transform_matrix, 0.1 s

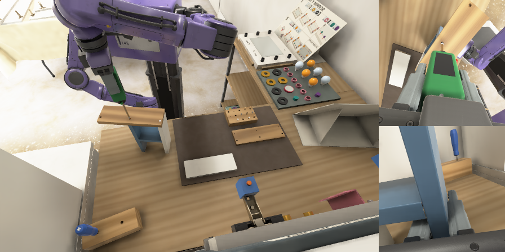R 450 67 85, 99 13 0, 13 -99 0, 20. L 455 67 424, 2 -1 -100, -85 -53 -1, 46. Base. Camera 808 385 799, -54 -13 -83, -21 98 -2
right matrix: -0.005 0.128 0.992 0.450 -0.001 -0.992 0.128 0.067 1.000 0.000 0.005 0.085; gripper: 0.020
left matrix: 0.531 -0.847 0.015 0.455 -0.847 -0.531 -0.006 0.067 0.014 -0.010 -1.000 0.424; gripper: 0.046
base: 0.000 0.000 0.000

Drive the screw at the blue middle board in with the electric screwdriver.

right matrix: -0.004 0.137 0.991 0.450 -0.002 -0.991 0.137 0.067 1.000 -0.001 0.004 0.085; gripper: 0.000
left matrix: 0.522 -0.853 0.005 0.457 -0.853 -0.522 -0.008 0.067 0.009 0.000 -1.000 0.413; gripper: 0.036
